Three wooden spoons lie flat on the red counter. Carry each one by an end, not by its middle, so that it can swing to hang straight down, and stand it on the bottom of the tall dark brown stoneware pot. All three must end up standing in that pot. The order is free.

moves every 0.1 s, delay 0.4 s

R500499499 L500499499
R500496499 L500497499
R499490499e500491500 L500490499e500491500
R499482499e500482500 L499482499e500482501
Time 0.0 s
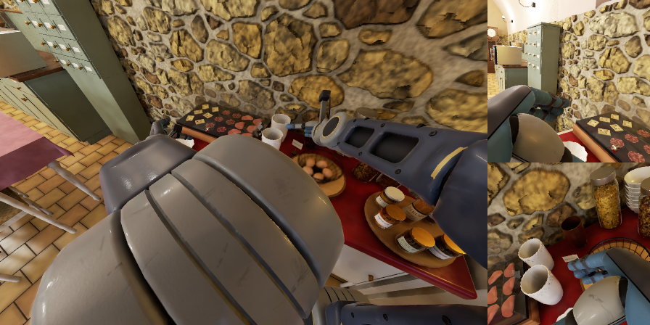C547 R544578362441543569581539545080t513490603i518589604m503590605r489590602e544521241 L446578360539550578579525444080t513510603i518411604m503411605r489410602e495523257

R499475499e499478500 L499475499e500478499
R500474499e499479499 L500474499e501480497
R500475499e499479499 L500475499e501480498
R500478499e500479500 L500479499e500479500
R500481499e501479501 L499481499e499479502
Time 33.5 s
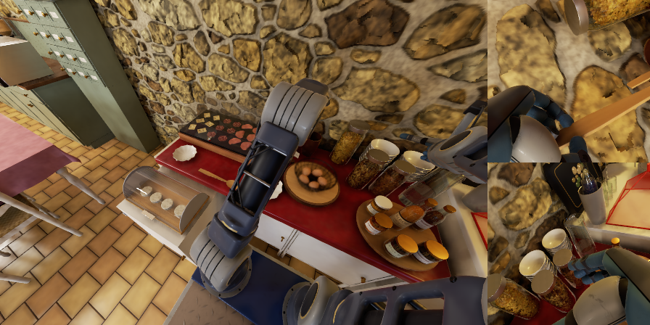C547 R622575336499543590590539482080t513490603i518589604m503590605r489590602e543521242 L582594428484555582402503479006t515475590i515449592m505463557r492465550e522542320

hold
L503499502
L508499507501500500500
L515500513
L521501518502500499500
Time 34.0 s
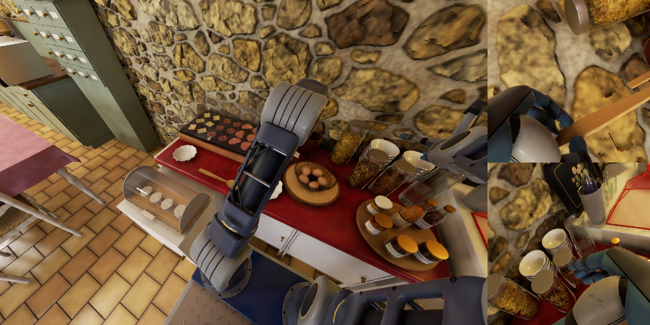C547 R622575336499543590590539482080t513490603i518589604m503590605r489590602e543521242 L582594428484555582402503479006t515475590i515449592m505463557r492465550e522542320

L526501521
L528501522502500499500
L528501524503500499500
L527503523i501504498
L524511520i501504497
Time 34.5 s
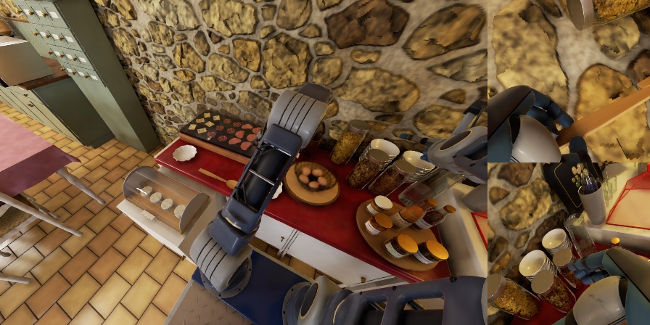C547 R622575336499543590590539482080t513490603i518589604m503590605r489590602e543521242 L589594435484553583402504479006t515475590i515449592m505463557r492465550e527548325

L520519516i501505497m500500499
L512528510501500499500t500496499r500500499
L504534504m500500498
L500537501501500500500t500498499i500503498m500500499
L499539501m500500501
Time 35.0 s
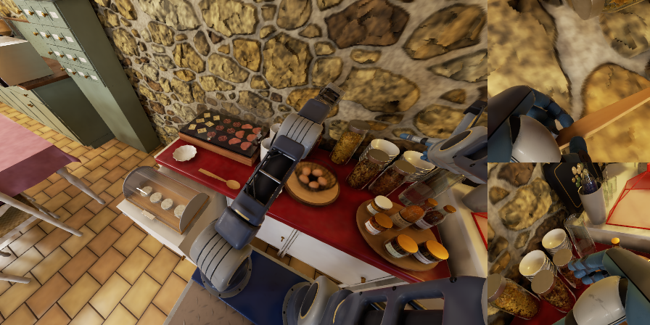C547 R621575336499543590590539482080t513490603i518589604m503590605r489590602e543521242 L604598447485552584402505479006t515475590i515449592m505463557r492465550e536569337

L499539502r500500501
L498539503
L497535504
L498530503
L499524502
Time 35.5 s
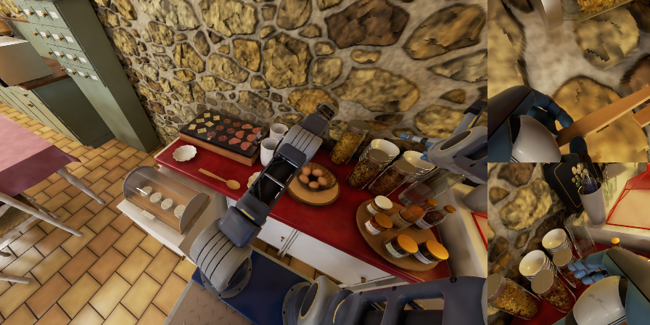C547 R621575336499543590590539482080t513490603i518589604m503590605r489590602e543521242 L606618449485551585402506479007t515475591i515449591m505463556r492465549e540581340

L499520501
L499515501
L499512502
L498508505
L497505508
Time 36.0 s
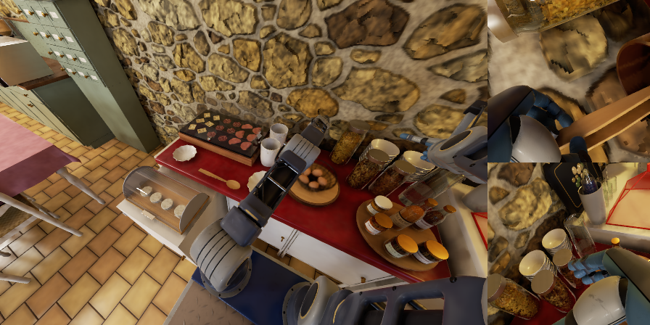C547 R621575336499543590590539482080t513490603i518589604m503590605r489590602e543521242 L605635452485551585402506479007t515475590i515449591m505463557r492465550e543591342

L497501506
hold
hold
Li500503499
Lt500499500i500501500
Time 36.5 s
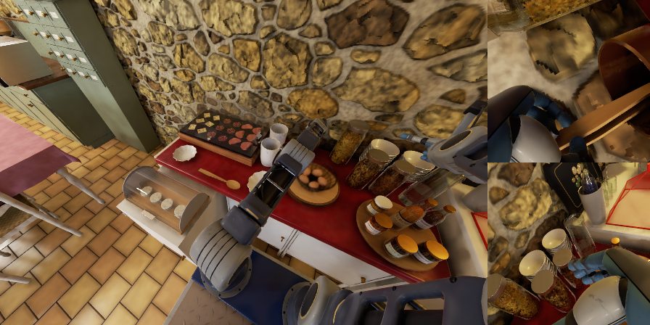C547 R621575336499543590590539482080t513490603i518589604m503590605r489590602e543521242 L605640455485551585402506479007t514475590i515449591m505463557r492465550e542598345

Lt500501500i500499500
Lt500504501i500497500
Lt500506501i500495500
Lt499509500i498489500m500500503r500501502
Lt500506499i499492500m500500504r500501504
Lt500503499m500500504r500501504
Lm500500503
Lr500500502
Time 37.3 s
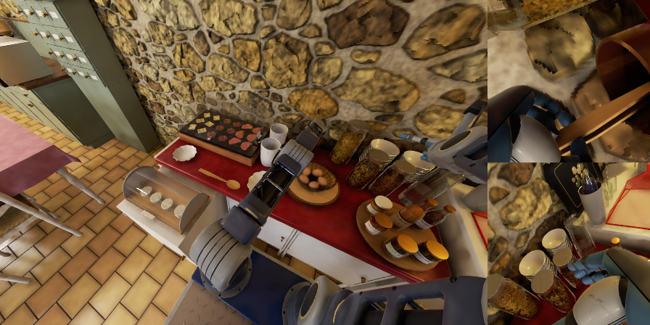C547 R621575336499543590590539482080t513490603i518589604m503590605r489590602e543521242 L605641455485551585402506479012t514479591i515445591m505463557r492465550e541599345

L500498498
L501495494
L502490488
L503482479499499500500
L500477471499498500500
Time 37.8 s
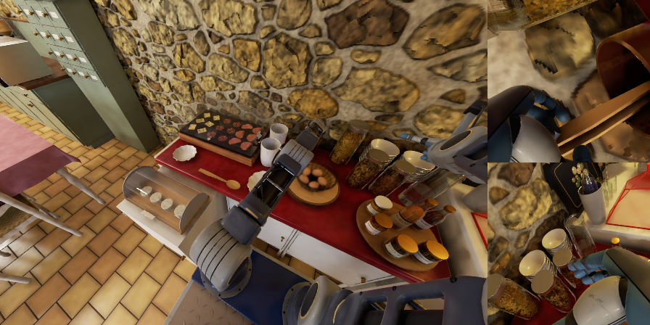C547 R621575336499543590590539482080t513490603i518589604m503590605r489590602e543521242 L605641455485551585402506479021t514484590i514438592m505463562r492466555e541599345

L488474467498497499500
L473476467497496499500
L461482473496496499500
L453489480496495500500
L449492484495494500500
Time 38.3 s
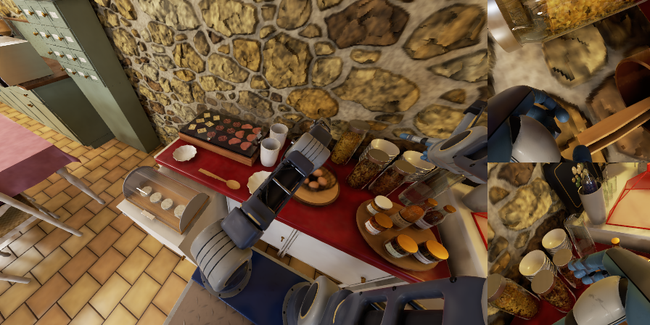C547 R621575336499543590590539482080t513490603i518589604m503590605r489590602e543521242 L605633445484552584403506477021t514484590i514438592m505463562r492466556e546585337

L449492484494493499500
L448492485495493498500
L449492485495493498500
L449493485495493499500
L449494485495494499500e469475496
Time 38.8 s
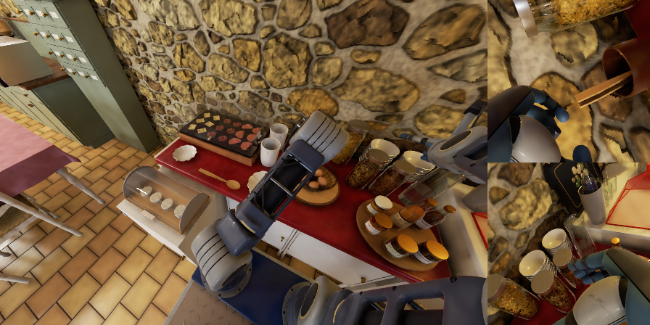C547 R622575336499543590590539482080t513490603i518589604m503590605r489590602e543521242 L582626433477558578405505468021t514484590i514438592m505463562r492466556e542560324

L449496485495494498500
L448497485495493498500
L449498485495493498500
L449498485495494498500
L449500485495494497500
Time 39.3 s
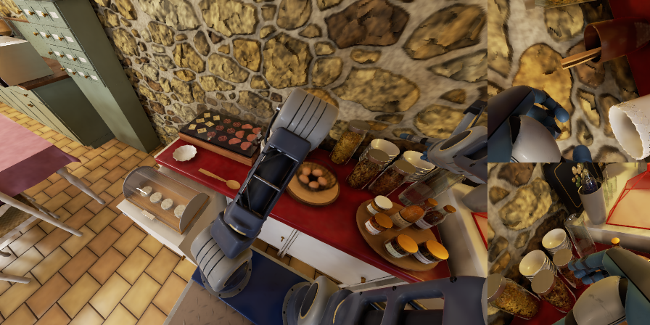C547 R621575336499543590590539482080t513490603i518589604m503590605r489590602e543521242 L554623425470566569410505457021t514484590i514438592m505463562r492466556e528545320

L449501484495494497500
L448501484495493497500
L448501485495493498500
L449502485496494497500
L449502484496494497500
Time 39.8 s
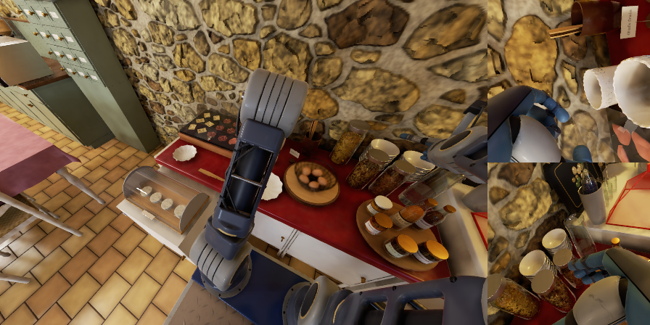C547 R622575336499543590590539482080t513490603i518589604m503590605r489590602e544521242 L527623417466573559416505446021t514484590i514438592m505463562r492466556e511535317

L449501484496493497500
L449501485496493497500
L449501485496494496500
L448502484496494496500
L448503485496494497500
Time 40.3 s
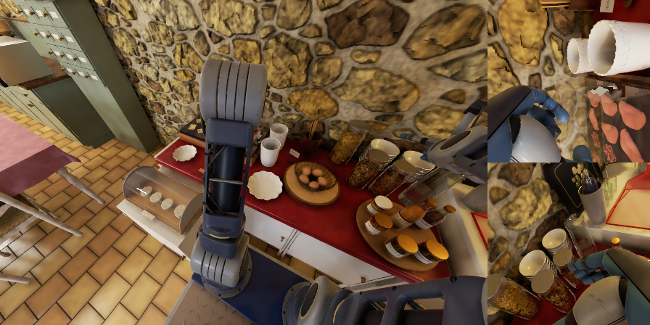C547 R622575336499543590590539482080t513490603i518589604m503590605r489590602e544521242 L499625408463579549423504436021t514484590i514438592m505463562r492466556e495530314

L449504486496493497500
L449507487496493496500
L449512489496494496500
L451518493496494496500
L453523497497493496500
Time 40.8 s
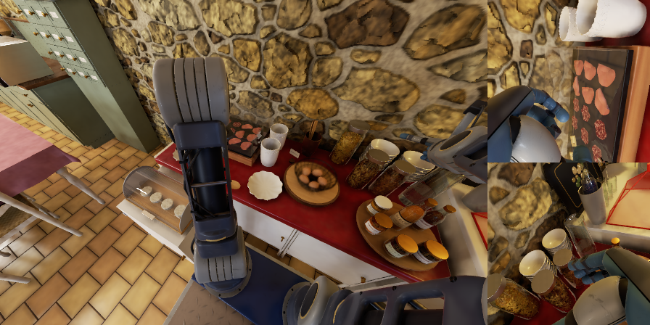C547 R622575336499543590590539482080t513490603i518589604m503590605r489590602e544521242 L472626400463585539432504427021t514484590i514438592m505463562r492466556e480528310

L459531502497493496500
L466537507497494496500
L475542513497494496500
L480545515497494497500
L485548515498495497500
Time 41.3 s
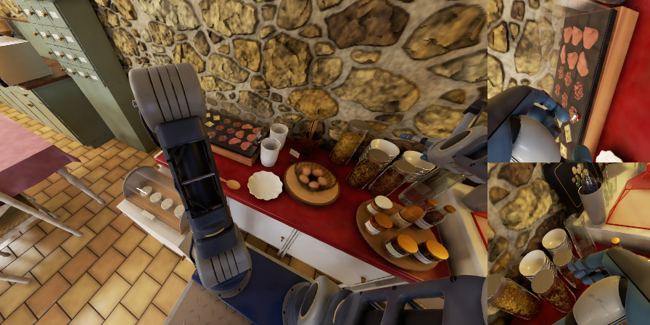C547 R622575336499543590590539482080t513490603i518589604m503590605r489590602e544521242 L446636397466590528442503419021t514484590i514438592m505463562r492466556e468531315

L489548514499495497500
L493547511499497498500
L497545507499498499500
L499540504
L500533502
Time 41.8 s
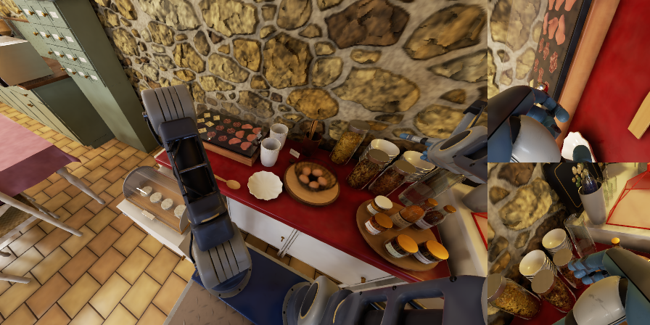C547 R622575336499543590590539482080t513490603i518589604m503590605r489590602e544521242 L434661404470593520451502413021t514484590i514438592m505463562r492466556e457547334

L501524502
L501518501
L500509500
hold
L500499499
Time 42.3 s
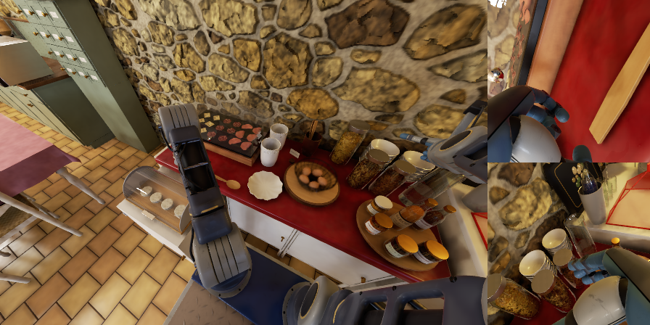C547 R622575336499543590590539482080t513490603i518589604m503590605r489590602e544521242 L433683407471594518453502412021t514484590i514438592m505463562r492466556e454565347

hold
hold
hold
L501499499
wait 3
L501499499
L502501498
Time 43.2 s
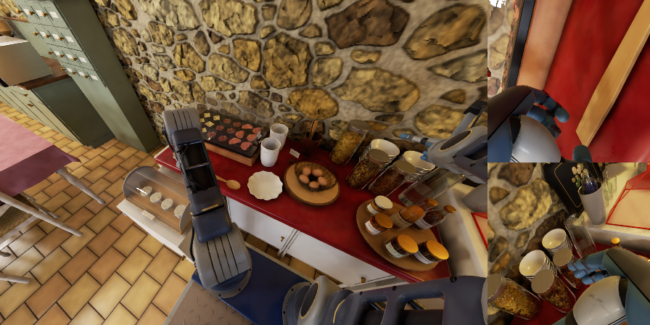C547 R622575336499543590590539482080t513490603i518589604m503590605r489590602e544521242 L433687408471594518453502412021t514484590i514438592m505463562r492466556e454569350

L503502498
L504502498501499500500
L503503498
L502504498
L501504498
L501504499
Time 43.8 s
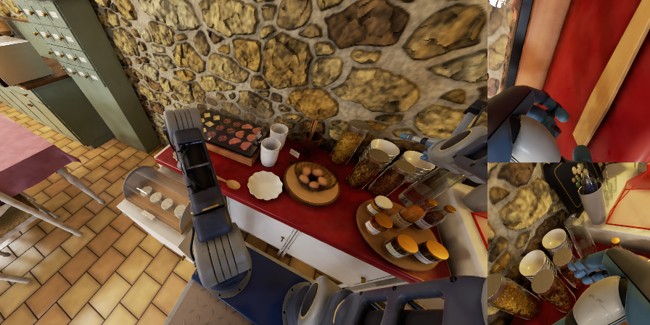C547 R622575336499543590590539482080t513490603i518589604m503590605r489590602e544521242 L434687407471594518453502412021t514484590i514438592m505463562r492466556e454570350

L500504499
L500504499
L500504499
L500504500
L500499499t500500501
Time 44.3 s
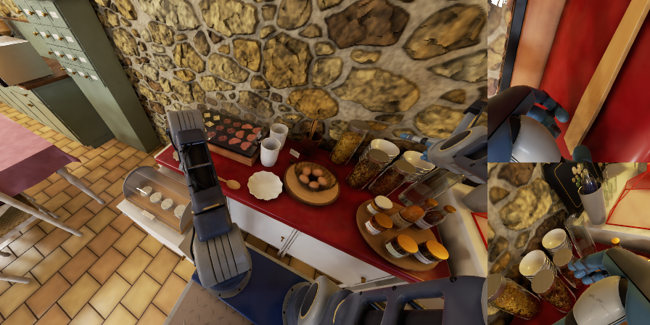C547 R622575336499543590590539482080t513490603i518589604m503590605r489590602e544521242 L435690407471594518454503411021t514484590i514438592m505463562r492466556e456571352

hold
hold
hold
hold
hold
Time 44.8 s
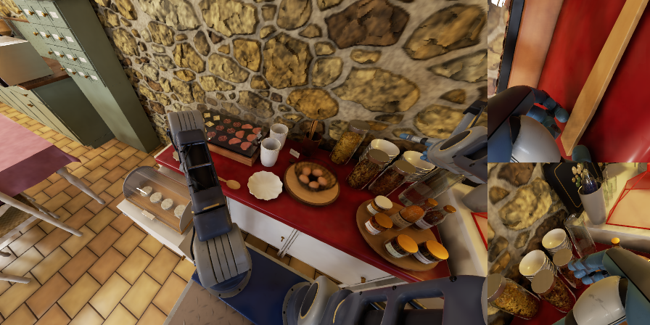C547 R622575336499543590590539482080t513490603i518589604m503590605r489590602e544521242 L435691407471594518454503411021t513484590i514438591m505463562r492466556e455572352

Lt500495500i500505500
hold
Lt501496500i501505500
L500500500t501498500i501505500
L500501500t501498500i501505500
L500503499i500505500
L500504499t500497500i500504500
Lt500500501i500501500
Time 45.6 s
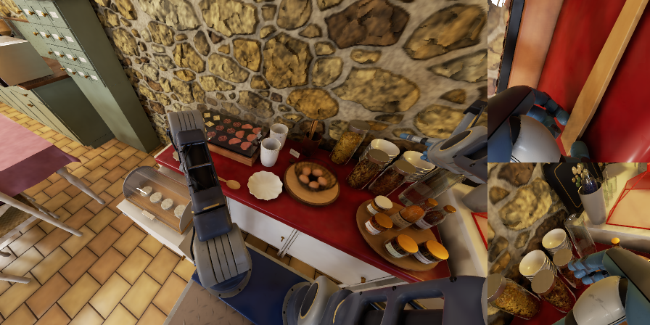C547 R622575336499543590590539482080t513490603i518589604m503590605r489590602e544521242 L435691407471594518454503411014t514480590i514443591m505463562r492466556e455572352

L500503498t500498500i500502500m500500499r500500498
Lt501497499i501503499m500500497
Li501504499r500500497
L500502498i501505499m500500497
Lt501498500m500500497r500500498
hold
Lm500500497r500500498
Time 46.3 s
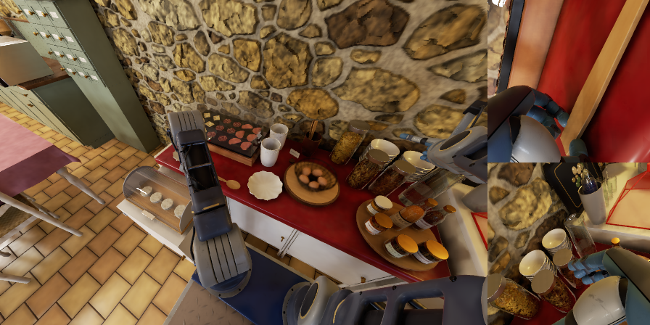C547 R622575336499543590590539482080t513490603i518589604m503590605r489590602e544521242 L435691407471594519454503411010t514477590i515446591m505463561r492466554e455573352

L500501498
L500496498500500501500m500500498r500500498
L501487498501500502500
L502473498503500504500m500499499r500499498
L503463497503500506500t500500499i500503499r500499499
L506457496504500507500m500500501r500499500
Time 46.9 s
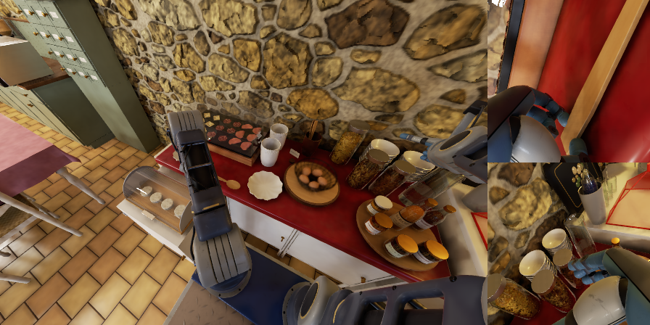C547 R622575336499543590590539482080t513490603i518589604m503590605r489590602e544521242 L435691407471594519454503411010t514477590i515446591m505463555r492466551e455572352

L509455495504500508500m500501502r500500501
L512455494505499509500m500501502r500500502
L514455492505499510500
L517456490505500510500
L520457489505500510500
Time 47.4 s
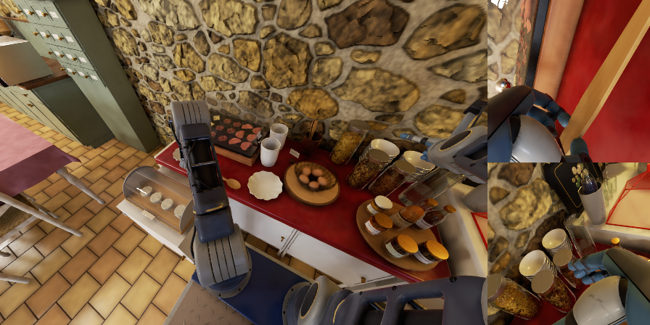C547 R622575336499543590590539482080t513490603i518589604m503590605r489590602e544521242 L437676406463590523454503411011t514478590i515446592m505462554r492465549e463561348

L522459488505499511500
L524460487505499510500
L524462486505500509500
L521465487504500508500
L517472490502500505500
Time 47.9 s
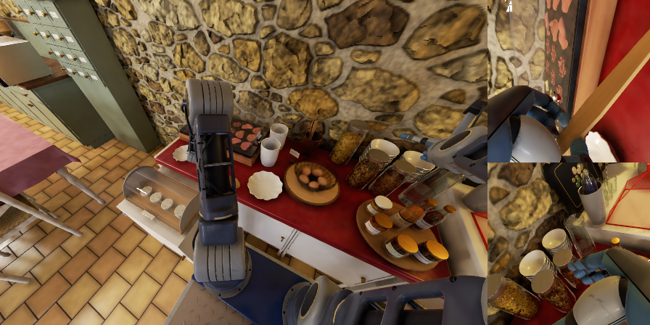C547 R622575336499543590590539482080t513490603i518589604m503590605r489590602e544521242 L445653402448580530453503412010t514478590i515446591m505463556r492465551e480544336

L514478493501500503500
L512481494501500503500
L511482495502500503500
L512480496502500502500
L514478498501501502500
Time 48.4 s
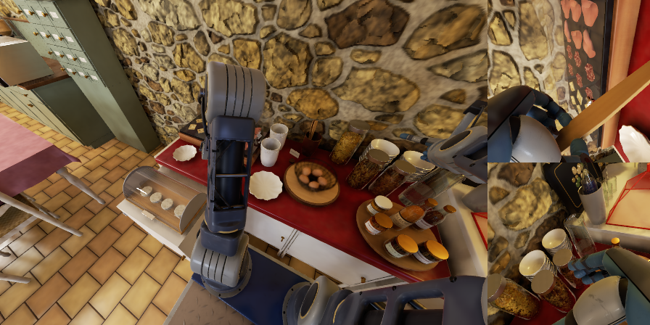C547 R622575336499543590590539482080t513490603i518589604m503590605r489590602e544521242 L456633396436568536453503412010t514478590i515446591m505463556r492465551e494532319

L520471501501503503500
L525464504502505503500
L529460507503506504500
L531459508503507504500
L533458509503509504500
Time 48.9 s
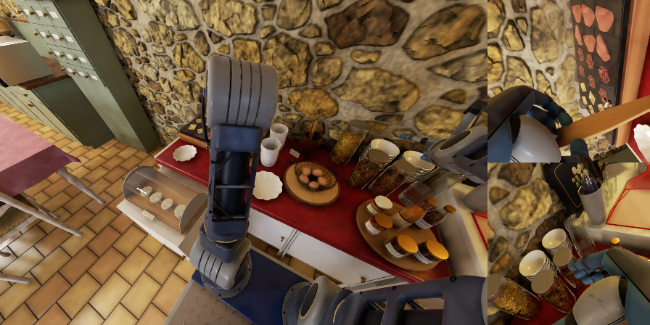C547 R622575336499543590590539482080t513490603i518589604m503590605r489590602e544521242 L463623394434564538453503412010t515478590i515446592m505463556r492465551e497527307

L533458509503509504500
L535461509502509503500
L538464510501510502500
L541468511501511501500
L543472511501511500500
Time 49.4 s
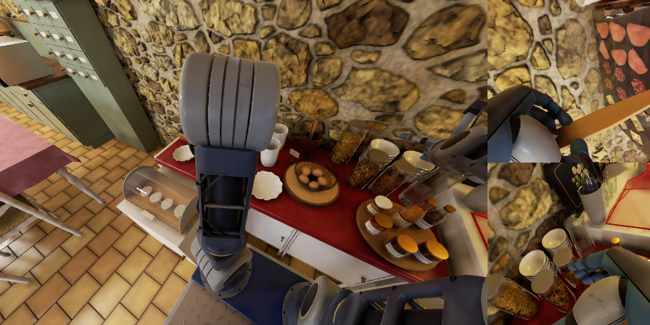C547 R622575336499543590590539482080t513490603i518589604m503590605r489590602e544521242 L479602398435558549442503419010t515478590i515446592m505463556r492465551e494523292

L545477512500510500500
L547481513500510500500t499499500m500500501
L550485513500510500500
L550490513500510500500
L551493513501511500500
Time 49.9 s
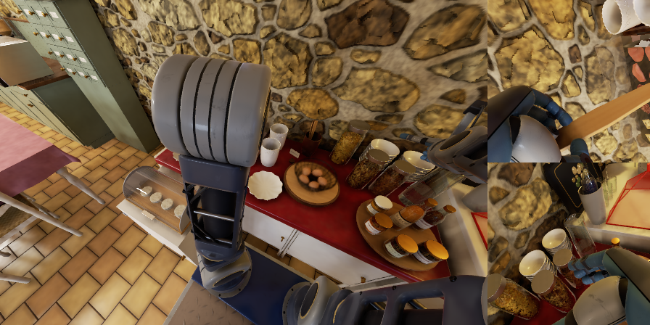C547 R622575336499543590590539482080t513490603i518589604m503590605r489590602e544521242 L500584405443555562428503431010t515478590i515446592m505463556r492465551e493522287

L550496513500510499500
L550497514500510499500
L552498513500511500500
L549498514501510500500
L551498514501510500500e528519516
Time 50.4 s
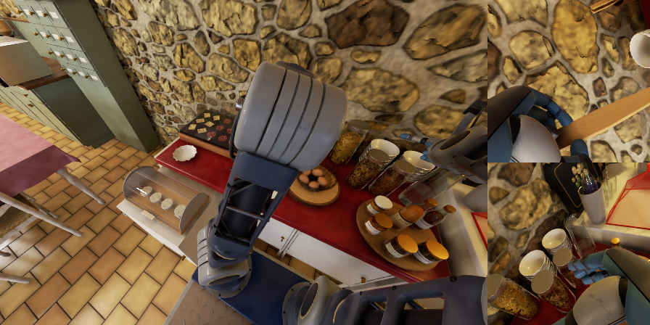C547 R622575336499543590590539482080t513490603i518589604m503590605r489590602e544521242 L528578413456555571416503446010t514478591i515446592m505463557r492465551e511526291

L550498514500510500500e529521517
L550498513500511500500e525522519
L545498512500510499500
L539499511500508499500
L528498508501506500500
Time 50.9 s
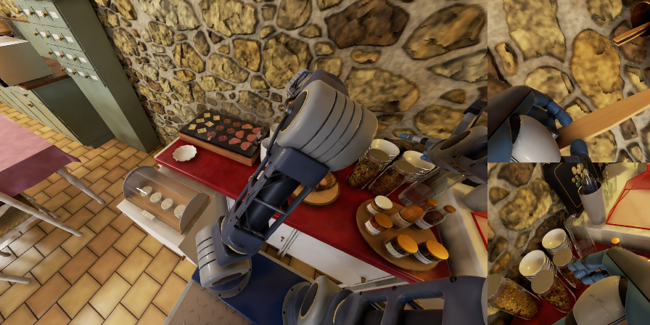C547 R622575336499543590590539482080t513490603i518589604m503590605r489590602e543521242 L556578421470555578407503462010t514478591i515446592m505463557r492465551e528535298

L519498504501504500500
L509498502
L502499500
hold
hold
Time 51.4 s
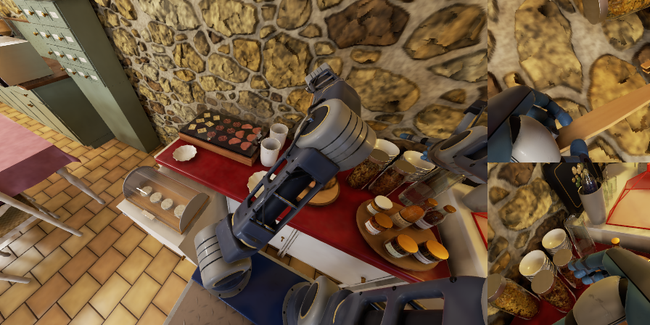C547 R622575336499543590590539482080t513490603i518589604m503590605r489590602e543521242 L579578427483555582403503477010t514478591i515446592m505463557r492465551e538545307

hold
hold
hold
L498498499
hold
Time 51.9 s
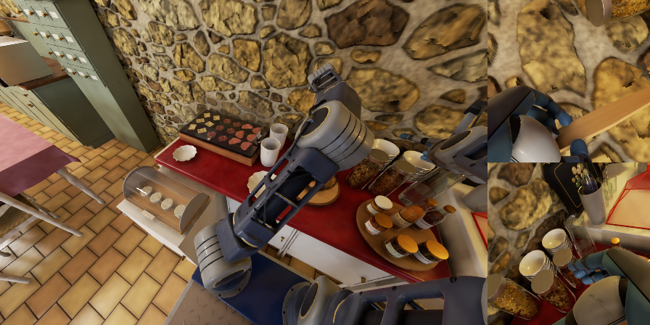C547 R622575336499543590590539482080t513490603i518589604m503590605r489590602e543521242 L581578428484555582402503479010t514478591i515446592m505463557r492465551e539546308

hold
hold
L504500503501500500500
L510500506502500500500
L518500511504500500500
